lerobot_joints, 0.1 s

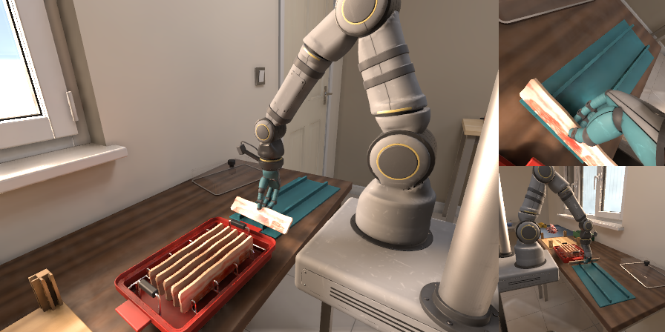R joints -3 12 -4 133 -2 35 94, 369 18 52, 3 57 -82, -4 -82 -58, 7, tips 13 29 105, 18 50 106, 3 47 106. Torso joints 551. Base. Camera -16 537 410, 60 -73 -34, -78 -62 -3
{"j1.pos": -3.0, "j2.pos": 12.1, "j3.pos": -3.7, "j4.pos": 132.6, "j5.pos": -1.9, "j6.pos": 35.2, "j7.pos": 94.0, "grip.pos": 9, "thumb_x.pos": 13.0, "thumb_y.pos": 28.6, "thumb_z.pos": 104.8, "index_x.pos": 18.1, "index_y.pos": 49.8, "index_z.pos": 105.8, "middle_x.pos": 3.1, "middle_y.pos": 46.8, "middle_z.pos": 105.7, "t1.pos": 551.4, "forward.pos": 0.0, "left.pos": 0.0, "turn_left.pos": 0.0}

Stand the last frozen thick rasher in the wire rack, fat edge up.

{"j1.pos": -3.6, "j2.pos": 11.2, "j3.pos": -3.6, "j4.pos": 132.5, "j5.pos": -2.4, "j6.pos": 36.3, "j7.pos": 94.7, "grip.pos": 0, "thumb_x.pos": 12.9, "thumb_y.pos": 32.2, "thumb_z.pos": 104.8, "index_x.pos": 18.1, "index_y.pos": 43.5, "index_z.pos": 105.4, "middle_x.pos": 3.1, "middle_y.pos": 43.4, "middle_z.pos": 105.3, "t1.pos": 551.4, "forward.pos": -0.1, "left.pos": 0.1, "turn_left.pos": 0.0}
